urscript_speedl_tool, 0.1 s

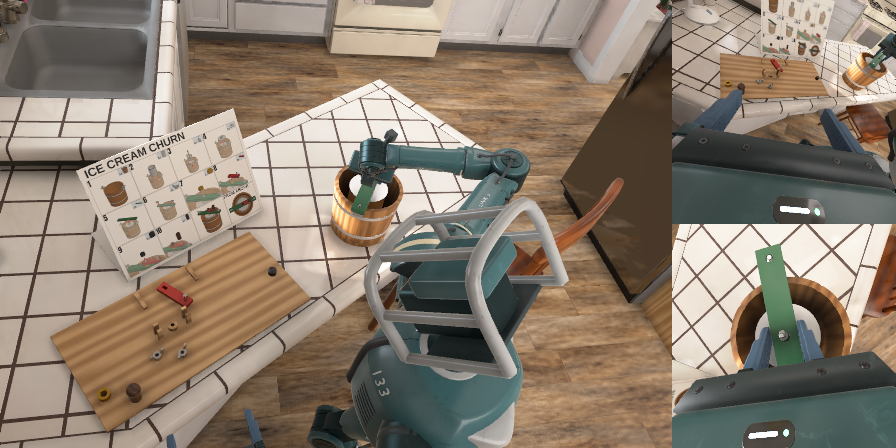R 239 959 1017, 18 83 53, 95 0 -32, 36. L -69 852 294, -27 45 85, 93 -9 35, 110. Base. Camera 1150, 11 75 65, 99 -15 0

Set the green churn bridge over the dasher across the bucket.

speedl(in_tool([-0.012, 0.009, 0.022, 0.00, 0.00, 0.00]), a=5) # right
rq_move(255) # right
speedl(in_tool([0.000, 0.000, 0.000, 0.00, 0.00, 0.00]), a=5) # left
rq_move(0) # left
set_base([0.000, 0.000, 0.00])
